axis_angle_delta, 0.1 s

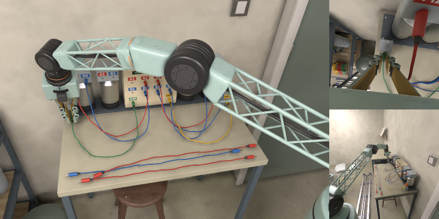R 930 -656 57, -1 -21 -98, -100 1 0, 12. Base. Camera 773 298 847, -20 -75 -63, -97 22 4

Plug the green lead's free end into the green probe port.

position: 0.1 -1.1 -0.1; rotation: -1.00 0.02 0.02 0.9; gripper: 0.0
base: 0.0 0.0 0.0
